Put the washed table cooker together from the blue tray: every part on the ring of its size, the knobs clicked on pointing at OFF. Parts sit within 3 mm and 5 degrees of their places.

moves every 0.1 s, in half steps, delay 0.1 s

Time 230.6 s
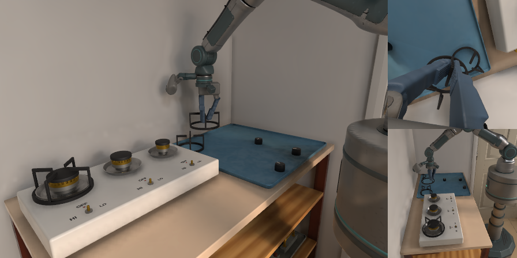C516 R514564494500600500400500497005e567445437

R424476418
R424476418
R423474419499502501500
R424474420
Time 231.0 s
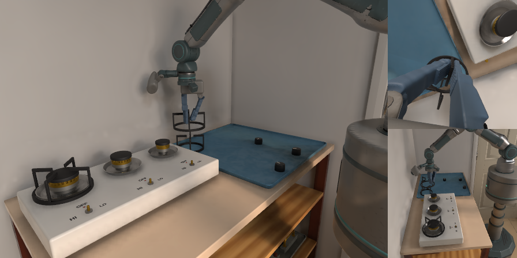C516 R497560477500600500400501497005e559442427

R425476419
R426480416
R424482418
R424486418
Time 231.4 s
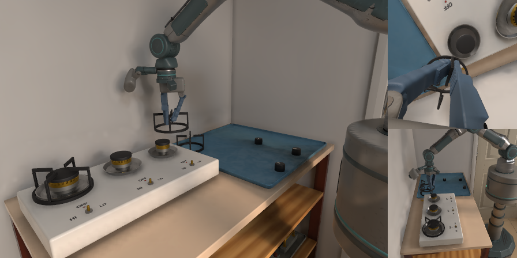C516 R481556460500600500400500498005e552443418

R424488418501502501500
R424490418
R424490418
R427492421
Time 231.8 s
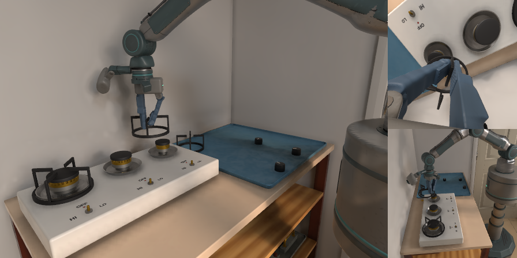C516 R462555441501600500400501499005e542449406

R431492425
R447494443
R468494462
R487494482
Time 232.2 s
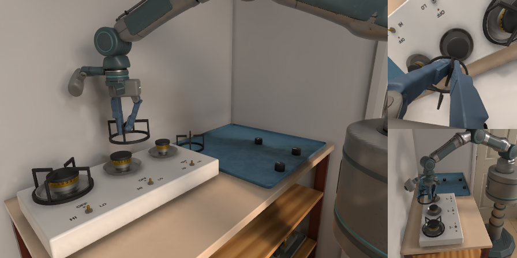C516 R450555429501600500400501499005e535456400

hold
hold
hold
hold
hold
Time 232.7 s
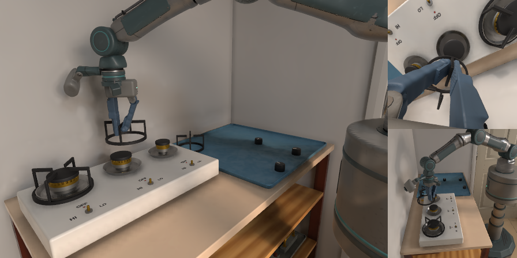C516 R450554428500600500400500499005e535457400

R507494502
hold
hold
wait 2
R504496499501502501500
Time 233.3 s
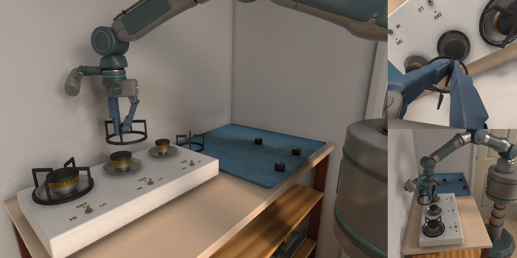C516 R450554429500600500400500499005e535456400

hold
hold
hold
R502496485
R501496466
